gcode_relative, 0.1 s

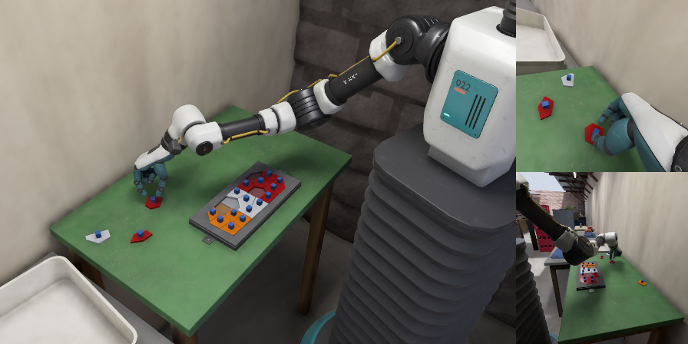R 503 -529 901, 15 19 -97, 78 -62 0, 11, tips 15 28 124, 15 66 126, 6 43 74, -10 40 66, -21 39 60. Base. Camera 825 344 1726, -47 -61 -64, -81 59 3

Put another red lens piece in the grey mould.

G91 G1 X0.0 Y0.0 Z0.0 A0.0 B0.0 C0.0 S11.6
